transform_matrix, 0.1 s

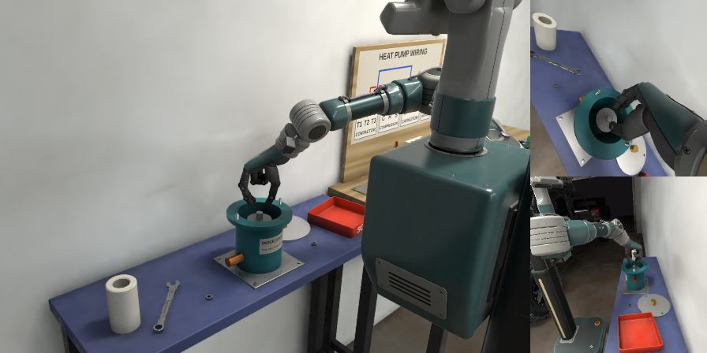R 506 -69 952, -1 0 -100, 88 47 -1, 25, tips 15 27 124, 24 67 125, 6 67 125, -10 40 66, -22 39 59. Camera -198 606 1407, 66 -65 -38, -69 -72 2
matrix: -0.471 0.882 -0.013 0.506 0.882 0.471 0.004 -0.069 0.009 -0.009 -1.000 0.952; gripper: 0.025; thumb: 0.015 0.027 0.124; index: 0.024 0.067 0.125; middle: 0.006 0.067 0.125; ring: -0.010 0.040 0.066; little: -0.022 0.039 0.059

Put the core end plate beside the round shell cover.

matrix: -0.471 0.882 -0.013 0.506 0.882 0.471 0.004 -0.069 0.009 -0.010 -1.000 0.949; gripper: 0.026; ring: -0.010 0.040 0.065; little: -0.021 0.039 0.059
